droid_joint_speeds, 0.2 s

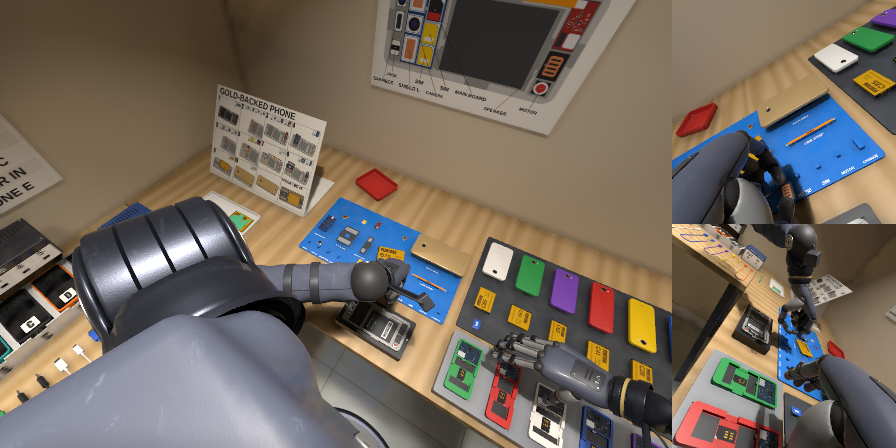R joints 26 25 -35 85 84 -76 -73, 460 -65 89, -4 26 -97, -13 96 26, 96, tips 15 -12 123, 21 106 124, 4 106 125, -13 107 122, -28 104 102. L joints -8 35 -28 121 -3 -70 67, 414 217 54, 7 -14 -99, -93 -36 -1, 6, tips 17 -31 107, 18 -61 108, 7 -43 69, -10 -41 62, -21 -39 56. Torso joints 815. Base. Head 51 51. Camera 97 59 717, 39 49 -78, 78 -62 0

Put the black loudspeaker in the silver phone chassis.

[0.00, 0.00, 0.00, 0.00, 0.00, 0.00, 0.00, 0.00, 0.000, 0.000, 0.000, 0.000, 0.000, 0.000, 0.000, 0.000, 0.000, 0.000, 0.000, 0.000, 0.000, 0.000, 0.000, -0.28, -0.34, -0.25, 0.26, -0.61, -0.25, 0.19, 0.96, 0.000, 0.000, 0.000, 0.000, 0.000, 0.000, 0.000, 0.000, 0.000, 0.000, 0.000, 0.000, 0.000, 0.000, 0.000, 0.000, 0.000, 0.000, 0.00, 0.00, 0.00]
